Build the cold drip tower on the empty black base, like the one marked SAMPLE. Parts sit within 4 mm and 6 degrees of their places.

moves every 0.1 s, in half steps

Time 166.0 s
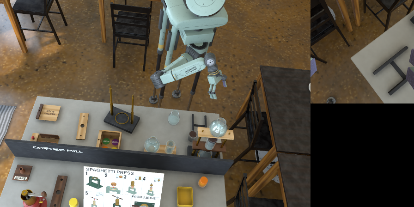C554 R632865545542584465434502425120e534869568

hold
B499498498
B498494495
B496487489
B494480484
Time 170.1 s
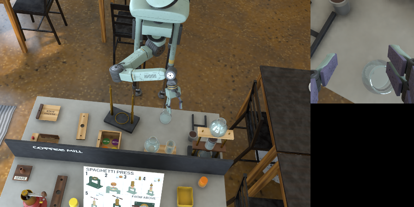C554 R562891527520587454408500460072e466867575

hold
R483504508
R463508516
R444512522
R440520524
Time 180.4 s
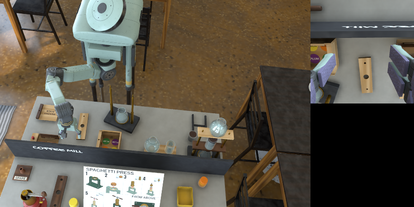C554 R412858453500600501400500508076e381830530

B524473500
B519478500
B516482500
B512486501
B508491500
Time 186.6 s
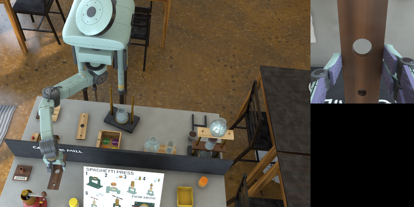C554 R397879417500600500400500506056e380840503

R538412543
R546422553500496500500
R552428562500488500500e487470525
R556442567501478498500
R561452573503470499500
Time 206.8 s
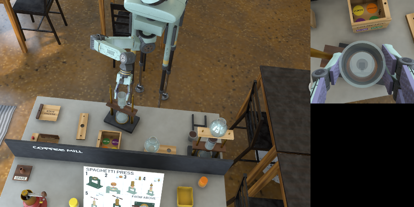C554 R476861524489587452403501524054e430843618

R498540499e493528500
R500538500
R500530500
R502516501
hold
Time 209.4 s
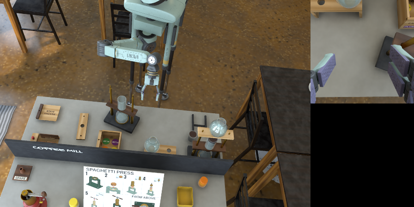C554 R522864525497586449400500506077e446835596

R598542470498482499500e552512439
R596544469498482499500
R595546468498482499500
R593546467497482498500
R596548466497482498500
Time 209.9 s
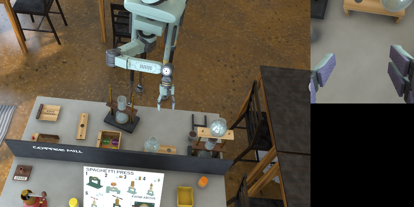C554 R548876516506586449401500489077e461838580

R594548465497482501500
R593548464497482501500
R590548465497482498500
R593550464497482498500
R593552464497482498500
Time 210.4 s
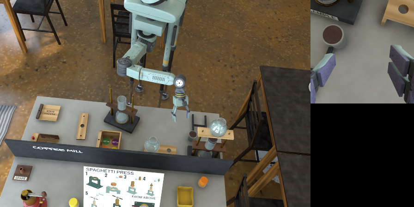C554 R573889507514585449404500473077e479845568

R588554463498482499500
R577554465498484499500
R555546472497488498500
R534538482497492498500
R514522490498496499500
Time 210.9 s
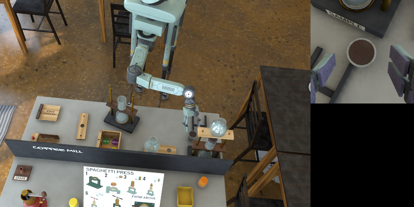C554 R591902499521584450408500461077e494853562

hold
hold
hold
hold
R499500497
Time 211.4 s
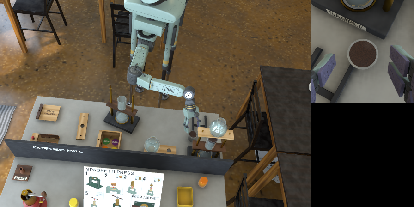C554 R591903499521584450408500461077e494854562

hold
hold
hold
R502518494
R502536489
R503544488
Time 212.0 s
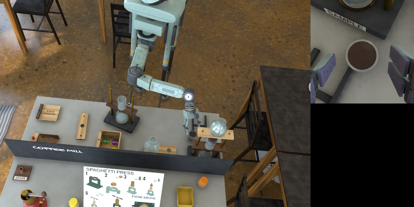C554 R592906497521584450408500461077e495856561

R504540491
R503524495
hold
hold
R498500499500500500468
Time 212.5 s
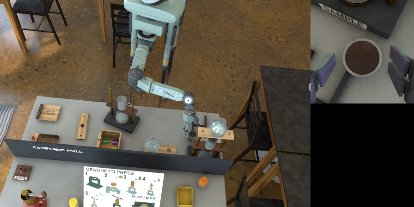C554 R592912496521584450408500461077e496859561

hold
hold
hold
hold
hold
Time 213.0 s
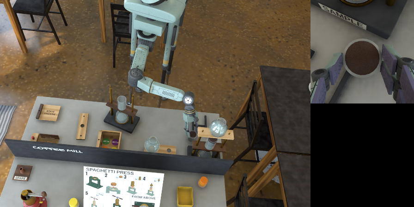C554 R592912496521584450408500461055e495859561

hold
hold
hold
hold
R500484500
R496466502
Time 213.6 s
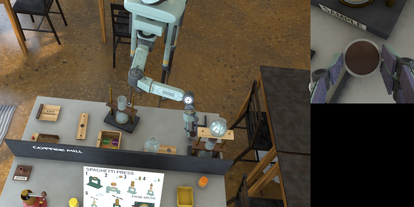C554 R592910496521584450408500461054e495858561

R477450509500504500500
R457444517500510500500
R434440525500516500500
R420436532500518500500
R411438534500520500500
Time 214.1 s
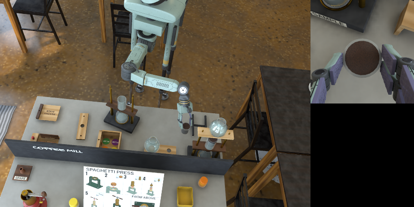C554 R577894502516583447404500472054e484849565

R409440534502522501500
R409442534502522501500
R410444535500520500500
R409446534500520500500e437476542
R406448535502520501500
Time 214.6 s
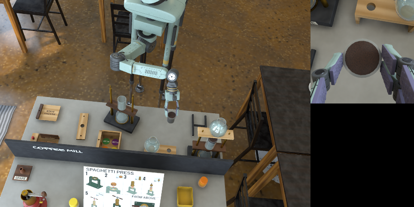C554 R552879512506583445400500491054e467840576

R406448535502522501500
R405446537502522501500
R405448537500520500500
R405450537500520500500
R405450537502522501500
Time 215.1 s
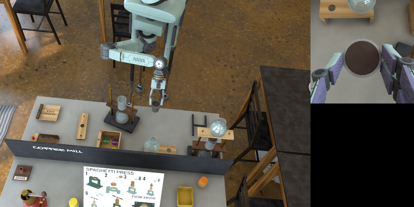C554 R529866521496583445400501508054e451834591

R406450538502522501500
R406450538500520500500e457492560
R404450538500522500500
R405450537502522501500
R407450536502520501500
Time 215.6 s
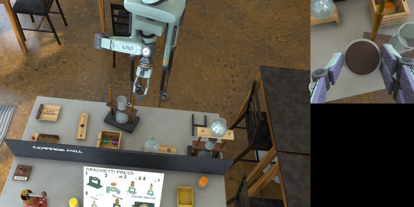C554 R504853532486584447404500527054e440831609

R407450536500520500500
R410454533499520502500
R428464524500514500500
R449474514e487506525
R475486505502502501500
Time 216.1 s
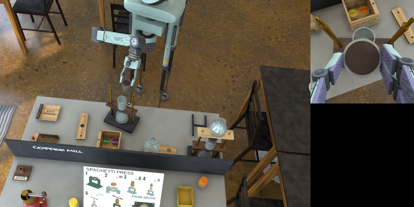C554 R483842540479584450408501540054e434830622

hold
R500500500
hold
R498500496
R494502484
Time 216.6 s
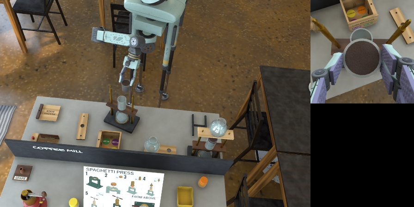C554 R482842539478584450408500540054e434830622

R488504468497500501500
R477508448
R474512439
R481520450
R488528472
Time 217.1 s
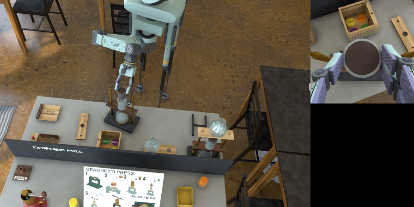C554 R477846527478584450408500540054e435832618

R495536489
R499544497
R500554500
R500558500
R500548500e490530500
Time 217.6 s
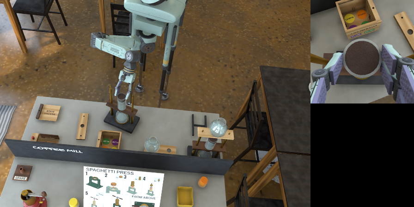C554 R477859526478583449408500540054e432838618

R499536502
R501518503
hold
R500502500
hold
R500502500501500498514
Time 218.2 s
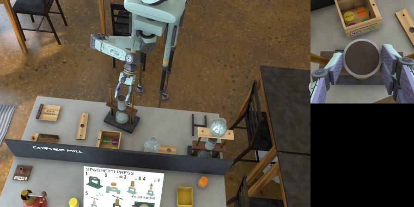C554 R477863526478583449408500540054e431841619

hold
R499502497500500500500
hold
R501496503
R505482511
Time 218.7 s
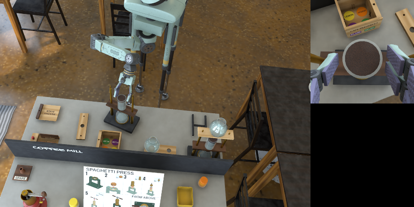C554 R477863526478583449408500540069e431841618

R508468520500500500508
R511454527
R511452534
R498464542507496497500
R479480551512492496500
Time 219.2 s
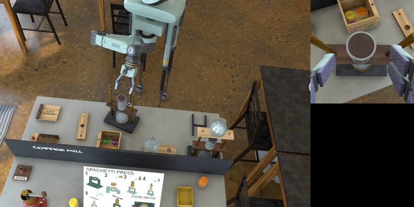C554 R479853533478583449408500540077e431836622

R452502559516488494500e478504567
R430520559520484492500e473516578
R417536543523484491500e479520570
R409548523525484493500e484520555
R411556499523484494500e490524522
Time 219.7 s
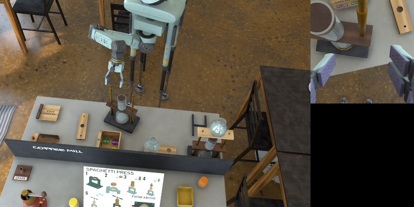C554 R460858547491593464403500526077e426840639

R415560486522482496500e496512502
R420564472523484499500e502500487
R426562464523484499500e505502465
R430566454523484499500
R433570449523484499500
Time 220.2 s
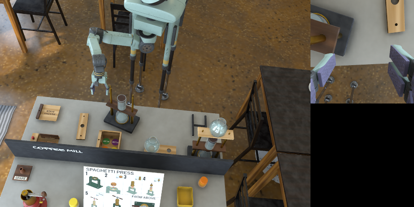C554 R439875539499599484401501511077e426844633

R440570447522484500500
R444570444521484502500
R446570441515490503500
R448570438505496503500
R451572437501498503500
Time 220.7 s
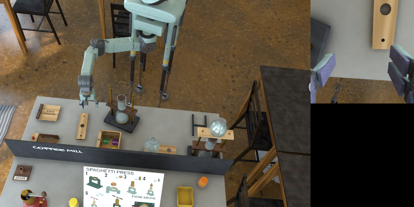C554 R425892526502600500400502500077e431851613

R454574437
R457574439
R462572442
R475560459
R486546474
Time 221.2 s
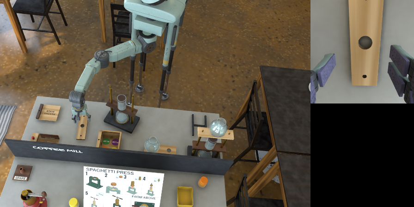C554 R413912512502600501400502499077e439860596

R495522487
hold
hold
hold
R499518497
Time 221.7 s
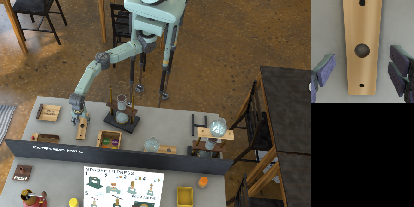C554 R411916509500600500400500499077e440861595

R499536497
R500544500
R500538500
R500524500
hold
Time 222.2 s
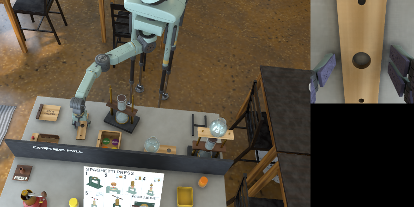C554 R411925509500600500400500499077e440865595

hold
R502498501500500500468
hold
R500500500
hold
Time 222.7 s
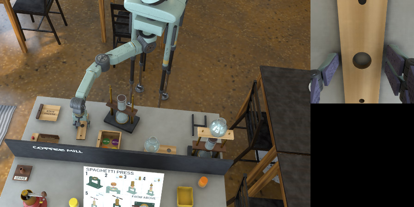C554 R411925509500600500400500499068e440865595

hold
hold
hold
hold
hold
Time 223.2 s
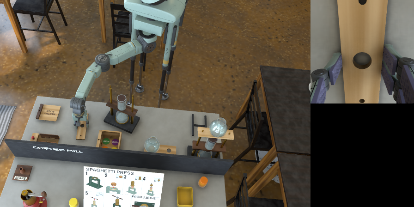C554 R411925509500600500400500499055e440865595

hold
R500480500500498500500
R502456504500492500500
R504430522500480500500
R508416542500470500500
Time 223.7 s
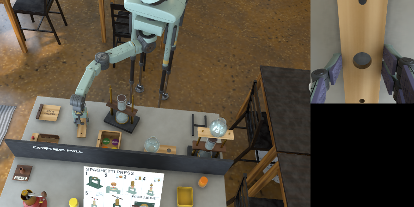C554 R412919510500600500400500494055e438861597

R510414563500464500500
R516420576501462498500
R520428584501462498500
R523432586501462498500
R526434586501462498500
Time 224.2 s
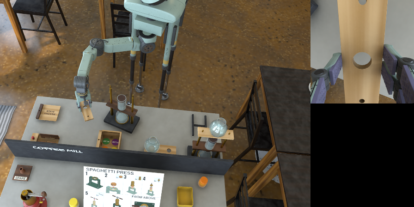C554 R417896530499600499409499459055e428851619

R531434589504460498500e485454582
R538436586504460498500e491452576
R544434581501460498500
R553432571501462498500
R561432559503462499500e510446548
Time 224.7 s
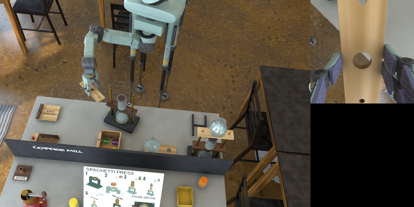C554 R428879552499600499429499429055e426841639

R574430544503460499500e517438531
R583430528501462498500
R588436507501466498500
R592438490501468498500
R595440475501480498500
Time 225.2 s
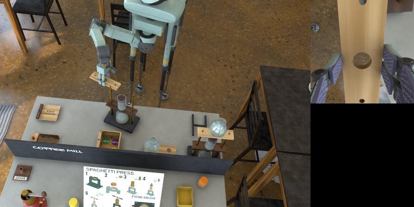C554 R450861557499600500457500410055e430829640

R591444466e528470434
R591450456e534470426
R587454451
R587454448
R585456447
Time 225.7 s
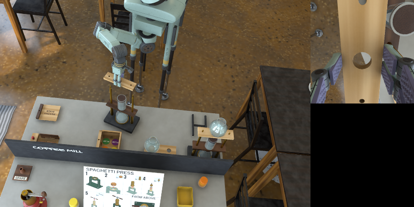C554 R474847545500600501459501409055e440819621

R582458444
R579462445
R559472456
R540480469
R519490484
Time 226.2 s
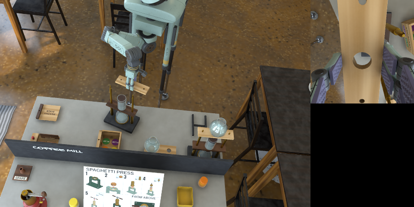C554 R492838532500600501459500409055e454813605

hold
hold
hold
R489500495
R476500489
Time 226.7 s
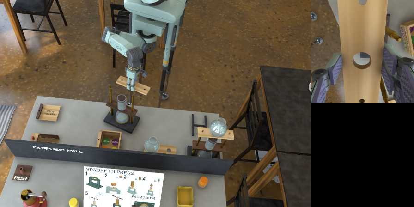C554 R493838531500600500459500409055e454813604

R461500483
R450500478
R446500475500498500500
R451500476
R460500480
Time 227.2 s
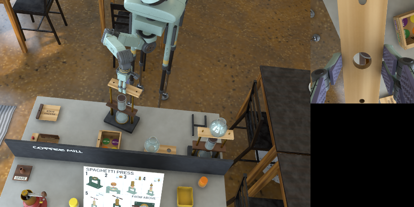C554 R480838525501600500460501408055e454816602

R470500487
R486502493
R497506498
R500510500
R500512500
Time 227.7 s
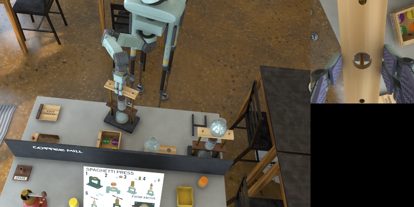C554 R476839524500600500460500408055e453817602

R500516500
R500522500
R500524500
R500522500
R500518500
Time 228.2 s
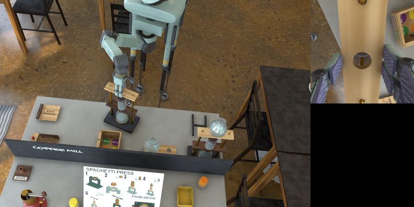C554 R476845524500600500460500408055e451819603

R500514500
hold
hold
R500500500
hold
R500500500500500500515
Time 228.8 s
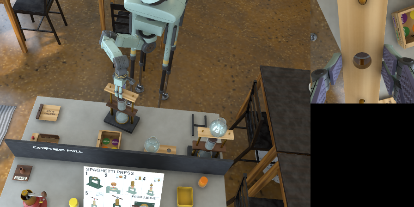C554 R476847524500600500460500408055e450820603

hold
hold
hold
R500498500
R500482500
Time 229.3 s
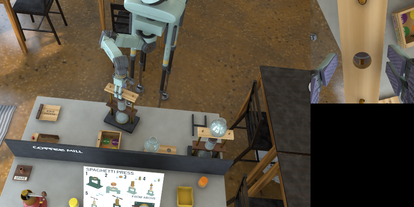C554 R476846524500600500460500408071e450820603

R503468507
R510472524
R518486544
R524494560
R531496568501502498500
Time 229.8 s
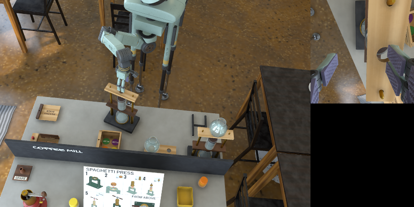C554 R479841532500600500460500408071e449817609

R538494550501510496500
R544488521497518493500
R558484494497526491500e509504480
R570480480496534488500e517508465
R572482469493536488500e522504464
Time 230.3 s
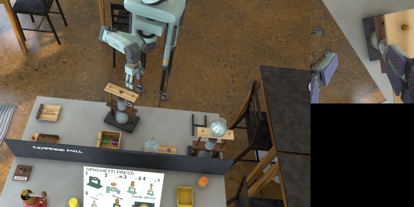C554 R495837535507600496440501420071e449816609

R571486464491536489500e523508460
R568492457491536489500e522514457
R563500446490536490500e526518452
R558508440487536491500e524514458
R549514439487536491500e522518461
